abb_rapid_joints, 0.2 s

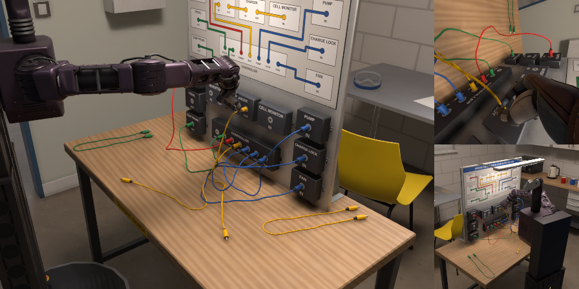R joints 98 36 -107 63 126 -49 -108, 659 -163 1050, 64 -4 -77, -25 93 -26, 1, tips 15 29 104, 15 48 104, 6 36 58, -9 35 51, -18 34 45. Torso joints 712. Base. Camera 105 -1334 1568, 34 83 -45, 93 -38 0
MoveAbsJ [97.6,36.4,-106.6,62.9,126.5,-49.5,-108.2], vmax, fine, tool0;
g_MoveTo 0.8;
Set_thumb [14.9,28.7,103.7];
Set_index [15.0,47.8,104.0];
Set_middle [5.6,36.5,58.4];
Set_ring [-8.7,34.7,51.1];
Set_little [-18.1,33.6,45.5];
Set_torso [711.9];
Set_base [0.0,0.0,0.0];

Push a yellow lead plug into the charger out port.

MoveAbsJ [99.1,39.5,-107.4,68.7,124.8,-47.9,-105.5], vmax, fine, tool0;
g_MoveTo 18.0;
Set_thumb [11.9,17.7,104.6];
Set_index [12.0,61.8,105.0];
Set_middle [5.6,36.5,62.4];
Set_ring [-8.6,34.2,54.9];
Set_little [-18.3,33.4,47.0];
Set_base [0.2,0.0,0.0];
